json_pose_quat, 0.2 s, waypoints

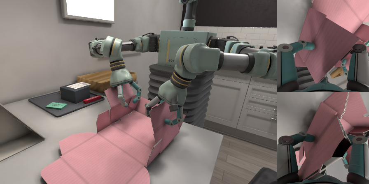R 515 -14 103, 0 37 -93, 0 93 37, 46, tips 0 -32 132, 27 15 133, -27 15 133. L 516 133 105, 0 -37 -93, 87 -46 18, 47, tips 0 31 133, 28 -16 133, -27 -15 133. Base. Camera 978 379 381, -76 -56 -34, -61 79 5
{"right": {"position": [0.515, -0.014, 0.103], "rotation": [0.001, -0.001, -0.983, -0.186], "gripper": 0.046, "thumb": [0.000, -0.032, 0.132], "index": [0.027, 0.015, 0.133], "middle": [-0.027, 0.015, 0.133]}, "left": {"position": [0.516, 0.133, 0.105], "rotation": [0.164, 0.850, 0.492, -0.097], "gripper": 0.047, "thumb": [0.000, 0.031, 0.133], "index": [0.028, -0.016, 0.133], "middle": [-0.027, -0.015, 0.133]}, "base": [0.000, 0.000, 0.000]}

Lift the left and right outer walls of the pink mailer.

{"right": {"rotation": [0.002, -0.001, -0.982, -0.190], "gripper": 0.044, "thumb": [0.000, -0.027, 0.131], "index": [0.026, 0.015, 0.133], "middle": [-0.026, 0.015, 0.133]}, "left": {"position": [0.515, 0.132, 0.104], "rotation": [0.167, 0.850, 0.491, -0.097], "gripper": 0.032, "index": [0.022, -0.012, 0.130], "middle": [-0.026, -0.015, 0.133]}}
